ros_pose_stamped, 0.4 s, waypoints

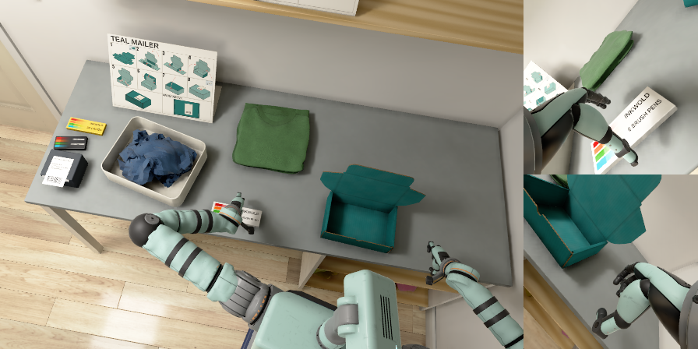R 443 -276 126, -1 0 -100, 94 35 -1, 31, tips 13 9 92, 13 70 91, 5 36 63. L 368 388 53, 2 2 -100, -98 -20 -3, 81, tips 13 11 103, 18 -89 104, 4 -90 105. Base. Camera -124 168 1496, 41 13 -90, 39 -92 5
right_pose: {position: {x: 0.4433, y: -0.2758, z: 0.1257}, orientation: {x: -0.571, y: -0.821, z: 0.003, w: 0.003}}
right_gripper: {position: 0.0314}
right_thumb: {thumb_x: 0.0131, thumb_y: 0.0090, thumb_z: 0.0915}
right_index: {index_x: 0.0128, index_y: 0.0697, index_z: 0.0915}
right_middle: {middle_x: 0.0052, middle_y: 0.0363, middle_z: 0.0627}
left_pose: {position: {x: 0.3676, y: 0.3883, z: 0.0534}, orientation: {x: -0.776, y: 0.631, z: -0.004, w: 0.014}}
left_gripper: {position: 0.0806}
left_thumb: {thumb_x: 0.0126, thumb_y: 0.0113, thumb_z: 0.1026}
left_index: {index_x: 0.0178, index_y: -0.0894, index_z: 0.1041}
left_middle: {middle_x: 0.0036, middle_y: -0.0902, middle_z: 0.1050}
base: {forward: 0.0000, left: 0.0000, turn_left: 0.000}

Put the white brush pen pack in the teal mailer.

right_pose: {position: {x: 0.4432, y: -0.2762, z: 0.1256}, orientation: {x: -0.570, y: -0.822, z: 0.002, w: 0.003}}
right_gripper: {position: 0.0313}
right_thumb: {thumb_x: 0.0131, thumb_y: 0.0088, thumb_z: 0.0916}
right_index: {index_x: 0.0132, index_y: 0.0696, index_z: 0.0916}
right_middle: {middle_x: 0.0049, middle_y: 0.0365, middle_z: 0.0635}
left_pose: {position: {x: 0.3676, y: 0.3900, z: 0.0460}, orientation: {x: -0.777, y: 0.629, z: -0.004, w: 0.014}}
left_thumb: {thumb_x: 0.0126, thumb_y: 0.0079, thumb_z: 0.1041}
left_index: {index_x: 0.0178, index_y: -0.0870, index_z: 0.1046}
left_middle: {middle_x: 0.0036, middle_y: -0.0876, middle_z: 0.1050}
